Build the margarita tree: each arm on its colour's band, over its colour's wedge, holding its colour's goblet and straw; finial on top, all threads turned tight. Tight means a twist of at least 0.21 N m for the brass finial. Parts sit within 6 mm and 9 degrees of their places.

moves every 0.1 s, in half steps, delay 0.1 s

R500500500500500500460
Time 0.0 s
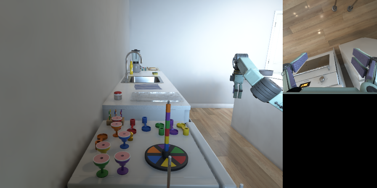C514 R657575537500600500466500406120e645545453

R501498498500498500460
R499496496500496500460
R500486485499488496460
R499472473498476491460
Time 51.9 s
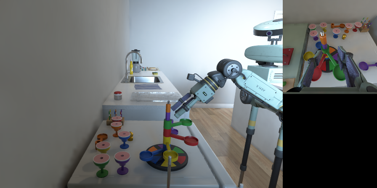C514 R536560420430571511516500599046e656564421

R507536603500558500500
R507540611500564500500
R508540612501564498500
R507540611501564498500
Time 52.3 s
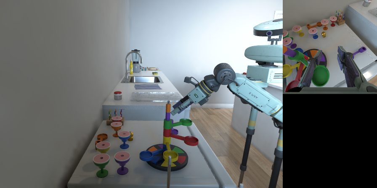C514 R538567442441571539555501583046e650572422

R507540611500564500500
R506538608500562500500
R508538606501562498500
R509540605501560498500
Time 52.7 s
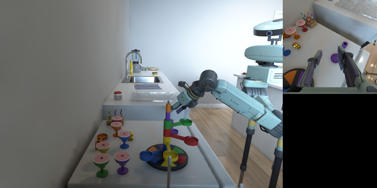C514 R540575465465571561587501549046e638578426

R510540603501558498500
R507540593500554500500
R506540578500546500500
R504536550500530500500
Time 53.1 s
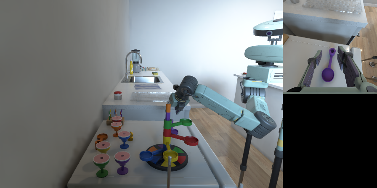C514 R541584486493571570600500510046e625581433

R503528527500516500500
R502518511
R500510503
R500504500500500500500
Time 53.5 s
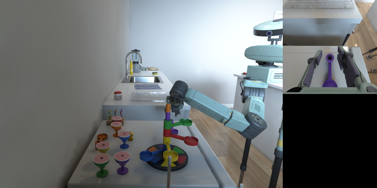C514 R542589492501571571600500499046e623583434

hold
hold
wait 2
R500506500
R500516500
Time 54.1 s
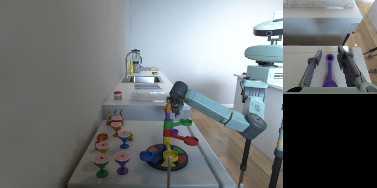C514 R542590492501571571600500499046e622584434

R501532498
R500542497
R500544500
R500540500
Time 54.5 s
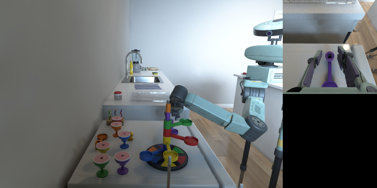C514 R542597492501571571600500499046e624588434

R500526500
R500512500
R500504500
hold
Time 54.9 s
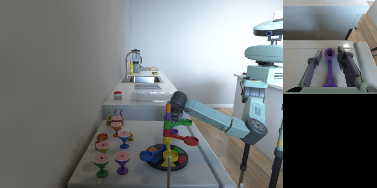C514 R542602492501571571600500499046e625591435

R500500500500500500473
hold
hold
hold
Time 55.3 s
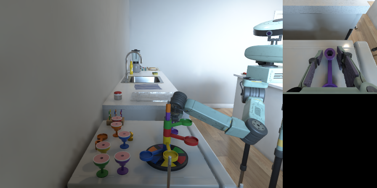C514 R542602492501571571600500499035e625591435

hold
hold
hold
hold
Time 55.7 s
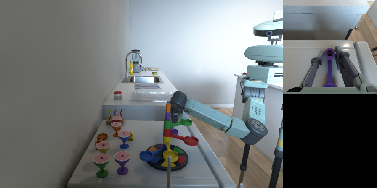C514 R542602492501571571600500499033e625591435

hold
hold
R500498500
R500490500
R500470500
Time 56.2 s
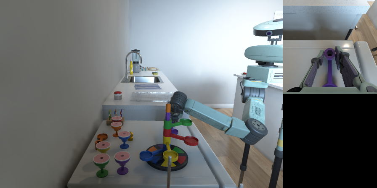C514 R542602492501571571600500499032e625591435

R500448500
R500428497500496500500
R497418493500492500500
R494426484501480498500
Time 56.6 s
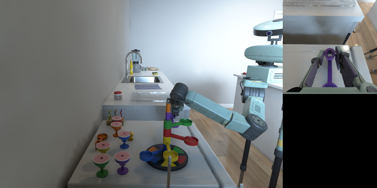C514 R542587491499571570600500502032e623582434

R490440473503468500500
R487456463502454501500
R484468454500444500500
R482472450500438500500
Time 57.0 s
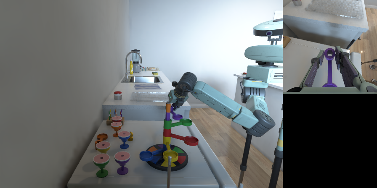C514 R539577484477571567594499533032e631578429

R483474448500438500500
R484476450499440502500
R483476448499440502500
R483476448500438500500
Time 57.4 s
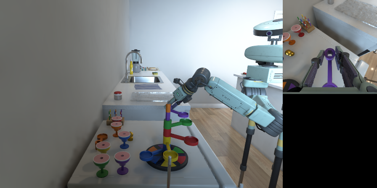C514 R535571472449571549570500572032e642574424

R484476447500438500500e535470488
R486474448500438500500
R486474448500438500500
R487472446500438500500
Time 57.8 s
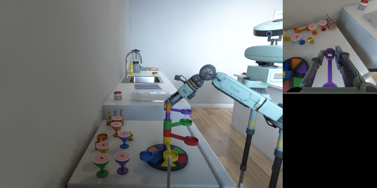C514 R532566461433571521530500595032e648565422

R487470446500438500500
R488468445500436500500
R490466446500438500500
R491466444500438500500
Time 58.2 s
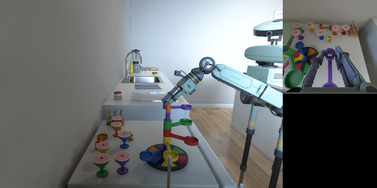C514 R529559449430571489484500599032e649552424

R492466445500438500500
R493462441500436500500
R494462444500438500500
R492462445500438500500
